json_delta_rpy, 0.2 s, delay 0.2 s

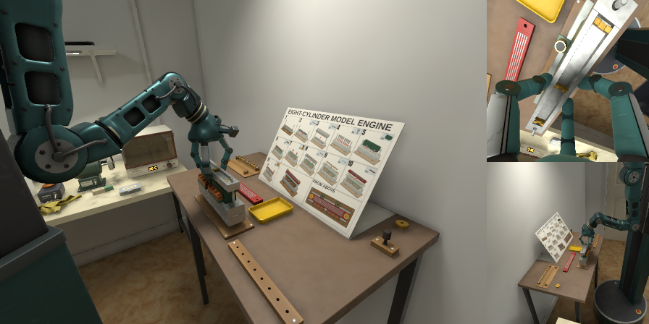R 317 -89 146, 2 -1 -100, -79 61 -2, 38, tips 0 -34 153, 21 12 150, -21 12 150. Base. Camera -180 -417 395, 85 39 -37, 39 -92 -7

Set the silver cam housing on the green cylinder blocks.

{"arm": {"position": {"x": 0.1, "y": -0.1, "z": -0.7}, "grip": 0.16, "thumb": {"thumb_x": 0.0, "thumb_y": -1.1, "thumb_z": 0.1}, "middle": {"middle_x": -0.9, "middle_y": 0.7, "middle_z": 0.2}}}
